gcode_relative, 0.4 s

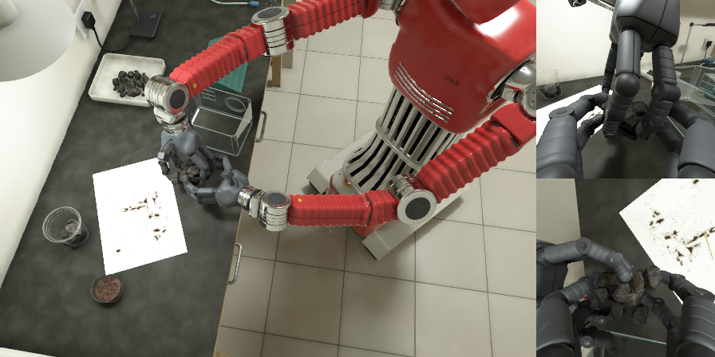R 780 -168 855, 14 35 -93, 62 -76 -19, 74, tips 19 -39 146, 18 51 147, -18 28 146, -18 -42 146. L 767 -161 857, 37 -91 -19, -93 -37 -5, 67, tips 18 51 146, 18 -33 147, -18 -39 149, -18 39 149. Camera 887 331 1808, -24 -35 -90, -81 59 -1

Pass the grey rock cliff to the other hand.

T1 G91 G1 X0.0 Y0.0 Z0.0 A0.0 B0.0 C0.0 S60.0
T2 G91 G1 X0.0 Y0.0 Z0.0 A0.0 B0.0 C0.0 S78.1
T2 M100 (index) 0.0 -14.7 -0.1
T2 M100 (middle) 0.0 -20.3 1.5
T2 M100 (ring) 0.0 22.5 1.6
